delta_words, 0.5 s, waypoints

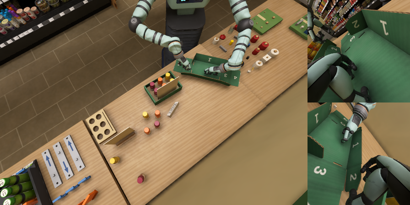R 165 885 564, 0 100 1, 73 0 -68, 28, tips 12 11 91, 13 67 91, 5 37 63. L 371 955 543, -1 100 -1, 98 1 -20, 28, tips 13 -11 90, 13 -67 91, 5 -36 62. Base. Camera 956, -6 95 32, 100 6 0

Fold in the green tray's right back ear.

R left 21 down 38 away 13 cw 5 open 1t500500500i500501500m500500500 L right 1 down 9 tipaway 0 open 4t502502500i498495502m500500500 B500500500
